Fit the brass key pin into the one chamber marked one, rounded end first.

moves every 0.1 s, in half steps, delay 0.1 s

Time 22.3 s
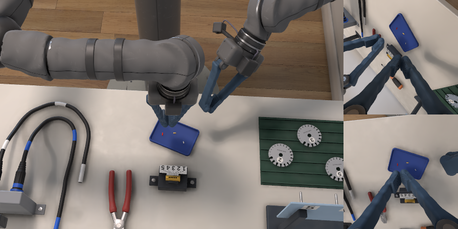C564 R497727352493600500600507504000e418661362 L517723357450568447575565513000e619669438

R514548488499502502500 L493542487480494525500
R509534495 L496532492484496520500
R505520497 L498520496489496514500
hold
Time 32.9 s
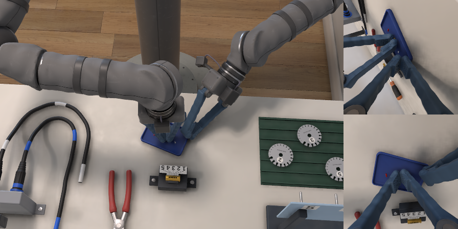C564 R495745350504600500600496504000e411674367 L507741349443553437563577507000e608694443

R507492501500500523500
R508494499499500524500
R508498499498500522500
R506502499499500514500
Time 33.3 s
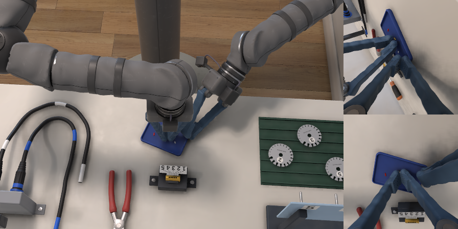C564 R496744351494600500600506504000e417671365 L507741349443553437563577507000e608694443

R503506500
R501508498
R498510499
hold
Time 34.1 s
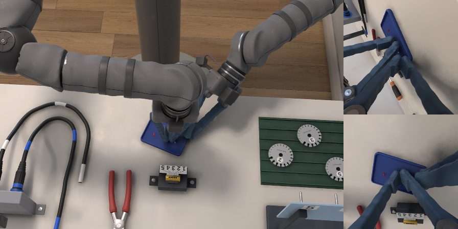C564 R496745350489599499599511504000e421669364 L507741349443553437563577507000e608694443

R493506499
hold
hold
hold
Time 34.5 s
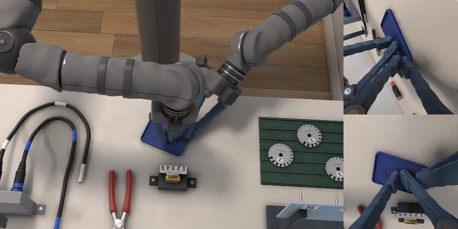C564 R496745350489599499599511504000e421670364 L507741349443552437563577507000e608694443

hold
hold
hold
R496506502
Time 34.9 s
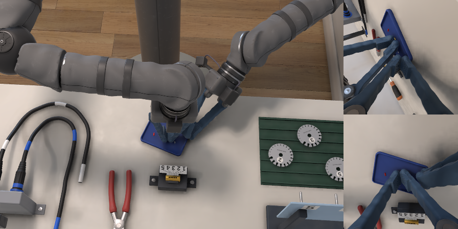C564 R496745350489599499599511504000e421670364 L507741349443552437563577507000e608694443

R494506501
hold
hold
hold
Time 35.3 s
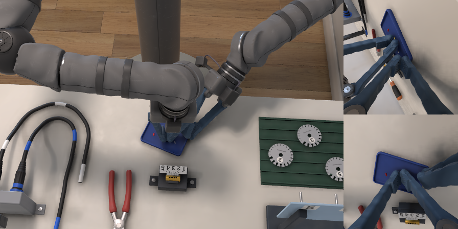C564 R495745350489599499599511504000e420670364 L507741349443552437563577507000e608694443

hold
R499506502500500503500
R497506500
R497506500
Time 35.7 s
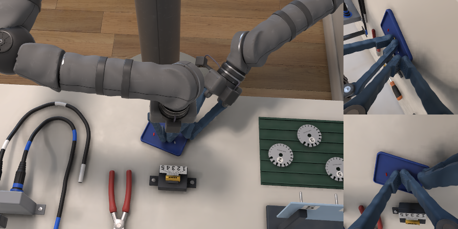C564 R495745350488599500599512504000e421670364 L507741349443552437563577507000e608694443

R497506500500500503500
R494506501
hold
hold
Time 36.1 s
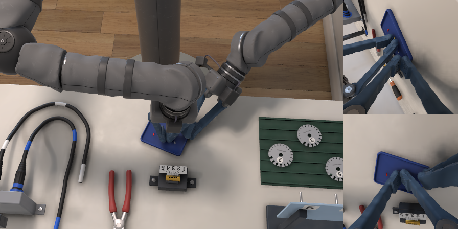C564 R495745350487599500599513504000e421670364 L507741349443552437563577507000e608694443

R494506501501500496500
R494506501500500490500
R494506501500500487500
R494506501499500484500
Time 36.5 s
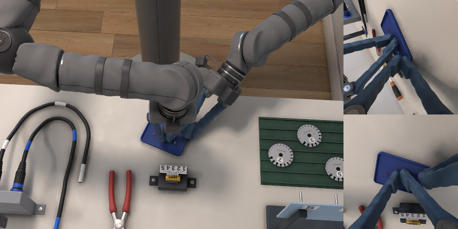C564 R494745350491600500600509504000e418671365 L507741349443552437563577507000e608694443

R496506499501500483500
R496506499501500483500
R496506499502500484500
R497506500501500486500
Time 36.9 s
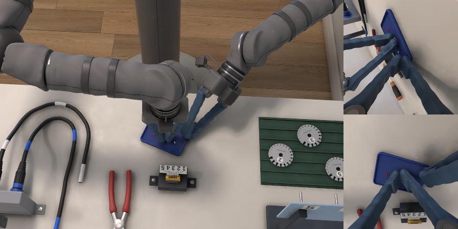C564 R494745350499600500600501504000e414672366 L506741349443552437563577507000e608694443

R496506499500500490500
hold
hold
R497504500
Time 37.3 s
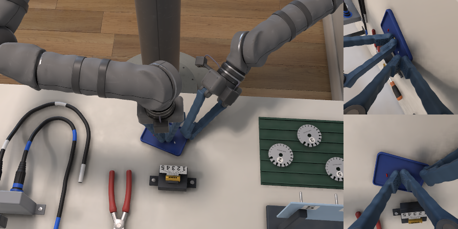C564 R494745350505600500600495504000e410674368 L506741349443552437563577507000e608694443

hold
hold
R499500502500500503500
R499494502501500508500
R502492501501500516500
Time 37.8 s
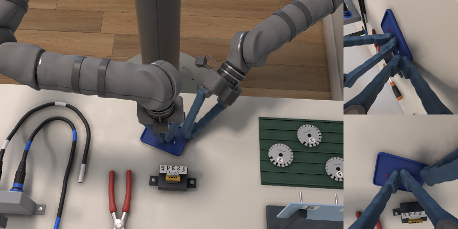C564 R494745350504600500600496504000e410674368 L506741349443552437563577507000e608694443

R506492499500500523500
R510496500499500524500
R508500499499500524500
R504504501499500517500
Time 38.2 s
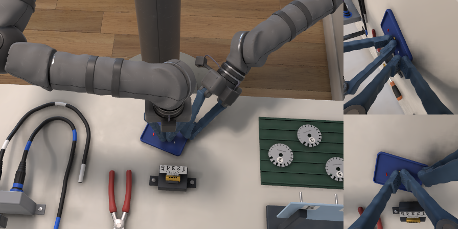C564 R495744351492600500600508504000e418670365 L506741349443552437563577507000e608694443

R503506500
R500508500
R498510499
hold
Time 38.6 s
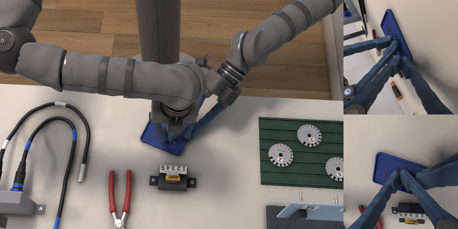C564 R495745351488599500599512504000e421669364 L506741349443552437563577507000e608694443

hold
hold
hold
hold
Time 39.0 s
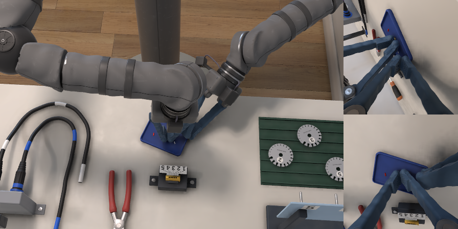C564 R495745350488599500599512504000e422669364 L506741349443552437563577507000e608694443

hold
hold
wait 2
R496506502
R494506501
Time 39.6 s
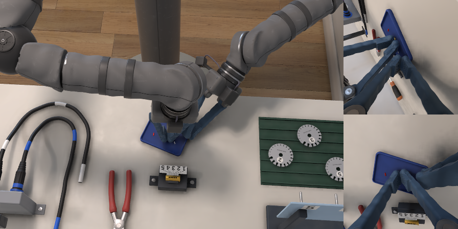C564 R495745350488599500599512504000e422669364 L506741349443552437563577507000e608694443

hold
R493506499
hold
R494506501
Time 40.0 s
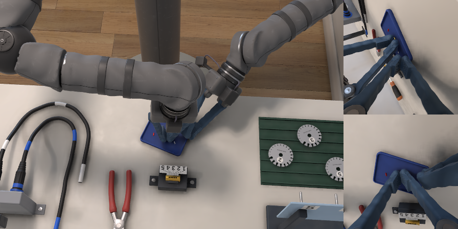C564 R495745350488599500599512504000e421669364 L506741349443552437563577507000e608694443

hold
R496506502
hold
R497506500
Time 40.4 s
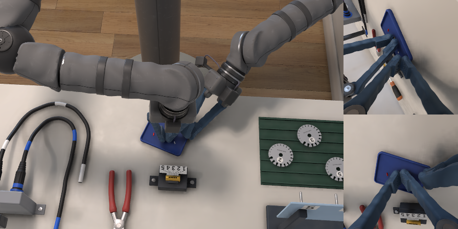C564 R494745350488599500599512504000e420669364 L506741349443552437563577507000e608694443

hold
hold
R496506499
hold
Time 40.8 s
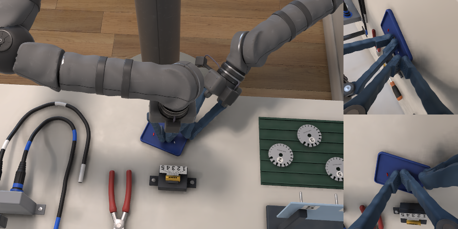C564 R494745350488599500599512504000e420669364 L506741349443552437563577507000e608694443

hold
R494506501
Re492512504
hold
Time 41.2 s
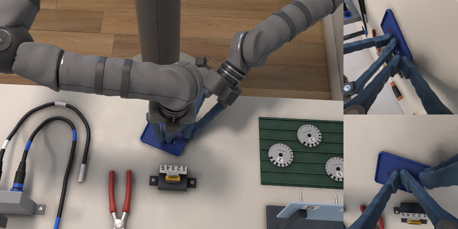C564 R494745350488599500599512504000e420669364 L506741349443552437563577507000e608694443

hold
R497508500500500500500
hold
hold
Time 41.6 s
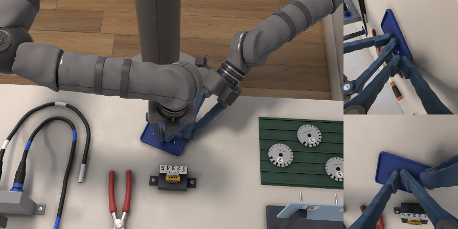C564 R494745350488599500599512504000e420670364 L506741349443552437563577507000e608694443

L502500501
R498504499 L502492501
R500500500 L502490501
R500494500
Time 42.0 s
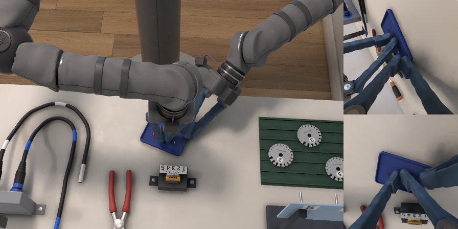C564 R494745350488599500599512504000e420670364 L506741349443553437563577507000e608694443

R504494501
R507494501
R507498501
R506502499
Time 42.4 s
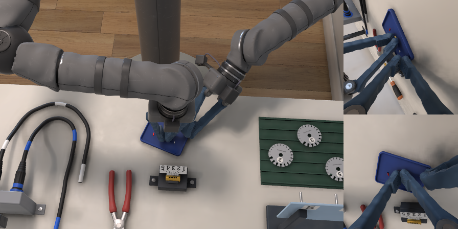C564 R494744350488599500599512504000e420669364 L507740350443553437564577507000e608694443

R503508500
R500510500
hold
hold
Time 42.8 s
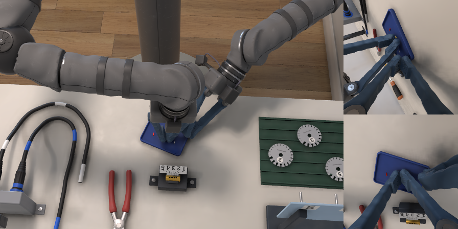C564 R495745350488599500599512504000e421669364 L507740350443553437564577507000e608694443

hold
hold
R497506500
R496506502
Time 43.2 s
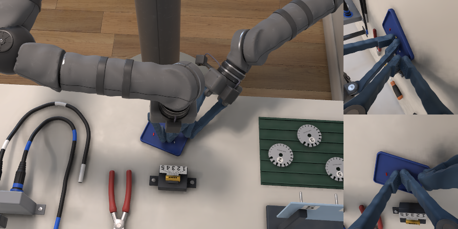C564 R495745350488599500599512504000e421669364 L507740350443553437564577507000e608694443

R494506501
hold
R493506499
hold
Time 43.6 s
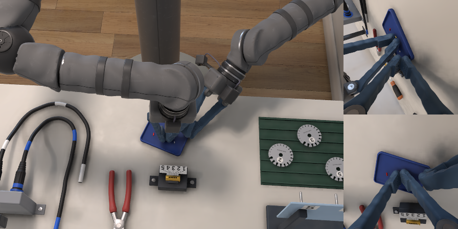C564 R494745350488599500599512504000e420669364 L507740350443553437563577507000e608694443

R494506501
R494506501
R494506501
R494506501
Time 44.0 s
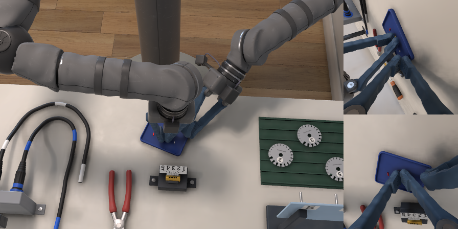C564 R494745350488599500599512504000e419669364 L507740350443553437563577507000e608694443

hold
hold
R494508501501500498500
R494508501500500497500
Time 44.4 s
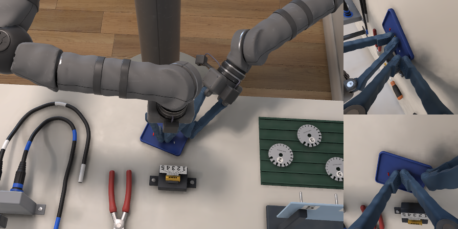C564 R493745350488599500599512504000e419669364 L507740350443553437563577507000e608694443

R494508501501500496500
R494508501499500494500
R494508501501500493500
R494508501500500490500
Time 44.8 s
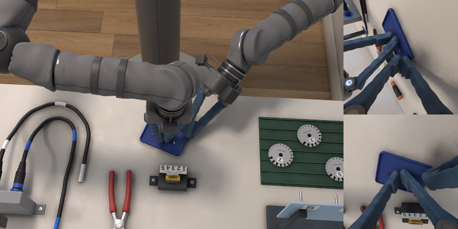C564 R493745350491600500600509504000e417670365 L507740350443553437563577507000e608694443

R494508501500500490500
R494508501500500490500
R494508501500500490500
R494508501501500488500
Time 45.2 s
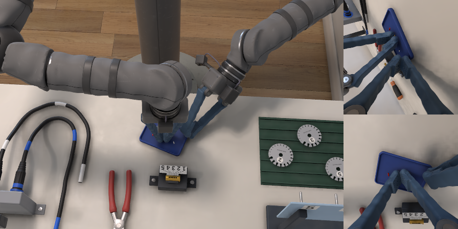C564 R493745350496600500600504504000e414671366 L507740350443553437563577507000e608694443

R494508501501500488500e471522515
R494508501501500488500
R494508501500500490500
R494508501499500489500
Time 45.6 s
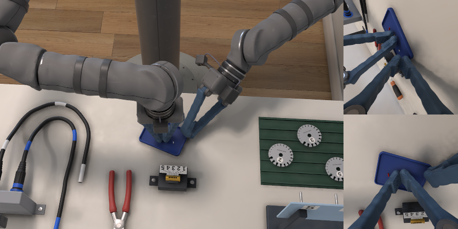C564 R493745350503600500600497504000e409674368 L507740350443553437563577507000e608694443

R494508501500500490500
R494508501501500488500
R494508501500500490500
R494508501500500490500
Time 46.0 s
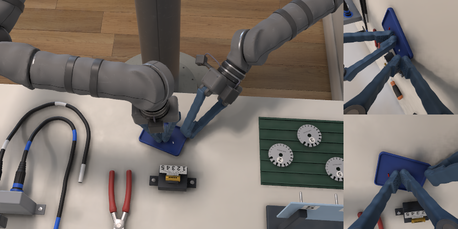C564 R492745350509600501600491504000e405675370 L507740350443553437563577507000e608694443

R494508501500500490500
R494508501500500490500
hold
R496508499499500494500
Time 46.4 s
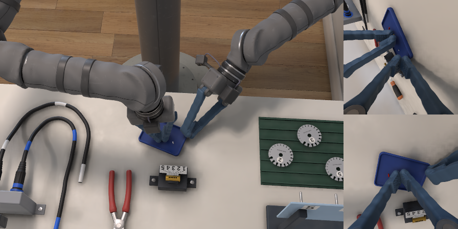C564 R492745350515599501599485504000e401677372 L507740350443553437563577507000e608694443

R497508500501500496500
hold
hold
hold
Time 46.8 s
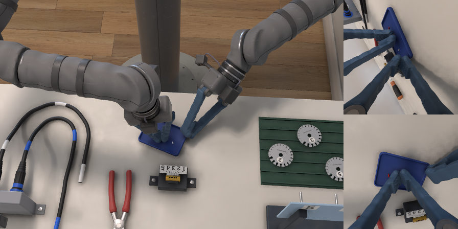C564 R492745350517598501598483504000e400677372 L507740350443553437563577507000e608694443

R494508501500500500500
R494508501500500497500 L497500500
L496502499
R494508501499500494500 L494502501
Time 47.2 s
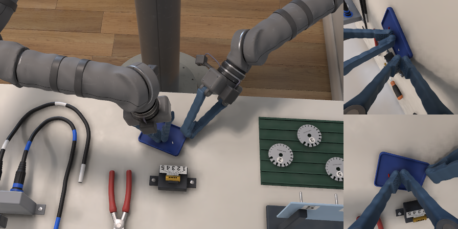C564 R492745350519598501598481504000e399677373 L506740350443553437563577507000e608694443

R494508501501500493500 L494502501
R494508501501500493500 L494502501
R494508501501500493500 L493500499
R494508501501500493500
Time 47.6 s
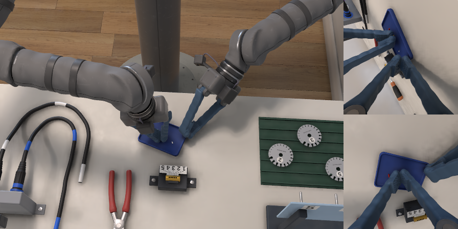C564 R492745350523597501597477504000e397678374 L505740350443553437563577507000e607694442

L496502499
R497508500501500496500 L496502499
R497508500501500496500
hold
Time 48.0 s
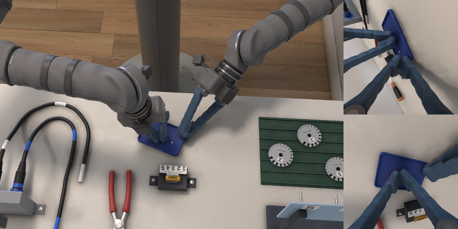C564 R491745350525597501597474504000e395679375 L505740350443553437563577507000e607695442

L500504500
L501508498
L501512498
L501514498
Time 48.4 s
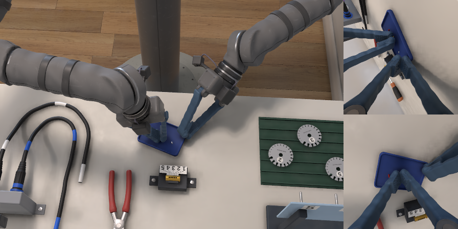C564 R491745350527596501596473504000e395679376 L505741350443553437563577507000e607695442

hold
hold
hold
R497506500500500500500
hold
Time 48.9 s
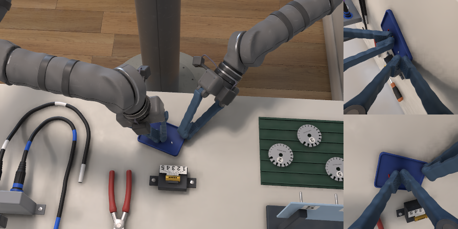C564 R491745350527596501596473504000e395679376 L505741349443552437563577507000e607695442

R494506501500500497500
hold
hold
hold
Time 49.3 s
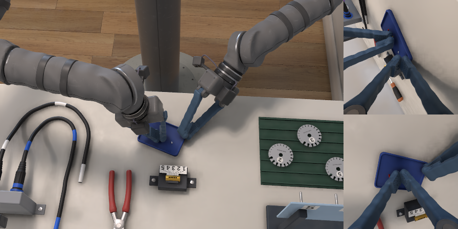C564 R491745350529596501596471504000e394679376 L505741349443552437563577507000e607695442

R497506500
hold
hold
R496504499
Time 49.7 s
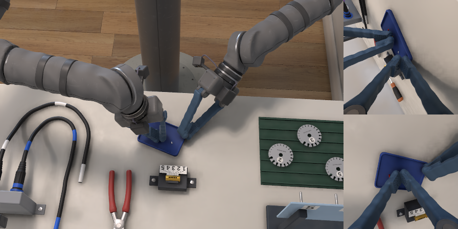C564 R491745350529596501596471504000e393679376 L505741349443552437563577507000e607695442

hold
hold
hold
hold
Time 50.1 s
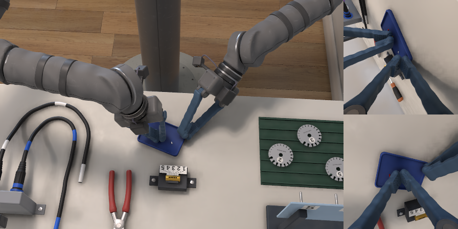C564 R491744350529596501596471504000e393679376 L505741349443552437563577506000e607695442

hold
R496504499500502500500
hold
hold
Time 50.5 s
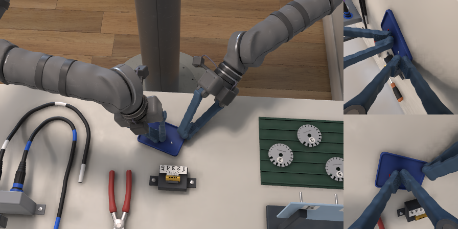C564 R491744350529596501596471504000e393679376 L505741349443552437563577506000e607695442

R497504498500500500500
hold
hold
hold
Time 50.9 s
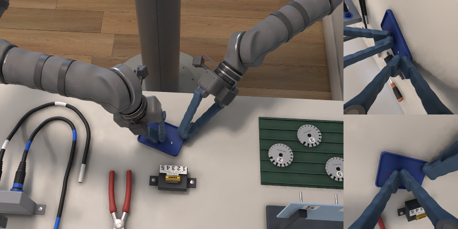C564 R491744350529596501596471504000e393679377 L505741349443552437563577506000e607695442

hold
hold
hold
hold
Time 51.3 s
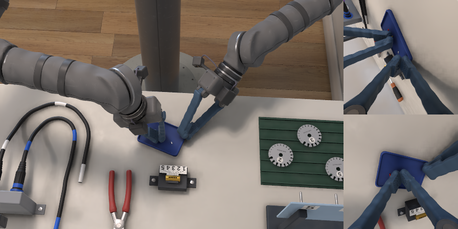C564 R491744350529596501596471504000e393679377 L505741349443552437563577506000e607695442

R497504500
hold
hold
R497504500
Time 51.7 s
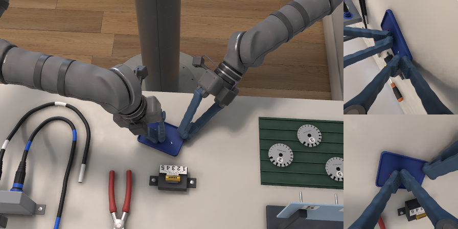C564 R490744350529596501596471504000e393679377 L505741349443552437563577506000e606695442

hold
hold
hold
hold
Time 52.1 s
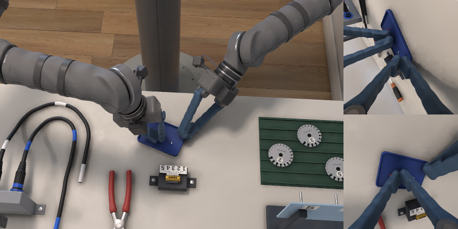C564 R490744350529596501596471504000e393679377 L505741349443552437563577506000e606695442

hold
hold
hold
hold
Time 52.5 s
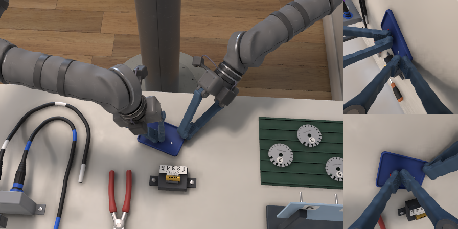C564 R490744350529596501596471504000e393679377 L505741349443552437563577506000e606695442

R497504500
R496504499500500503500
R496504499499500504500
R496504499501500506500
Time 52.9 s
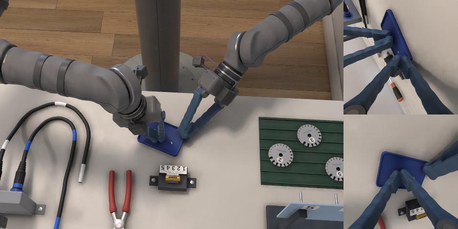C564 R490744350528596501596472504000e393679377 L505741349443552437563577506000e606695442

R498504499499500507500
R498504499499500507500
R500504500499500507500
hold
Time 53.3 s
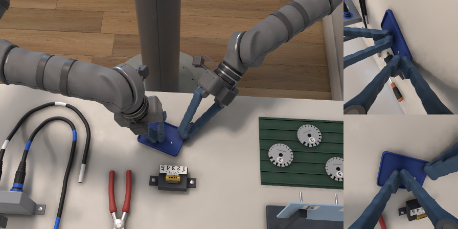C564 R490744350525597501597475504000e394678375 L505741349443552437563577506000e606695442

R500504500499500504500
R498504499500500503500
hold
hold
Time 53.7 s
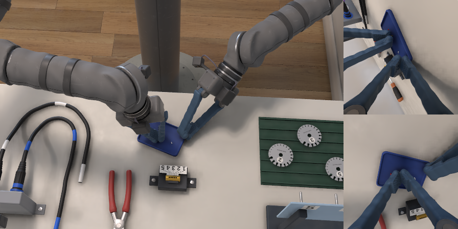C564 R490744350524597501597476504000e395678375 L505741349443552437563577506000e606695442

hold
hold
R499504502499500504500
hold
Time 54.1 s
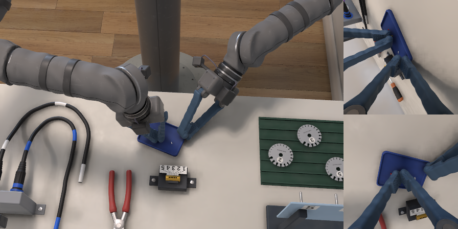C564 R490744350523597501597477504000e395678375 L505741349443552437563577506000e606695442

R500504500499500507500
R500504500499500507500
R498504499500500510500
R498504499500500510500
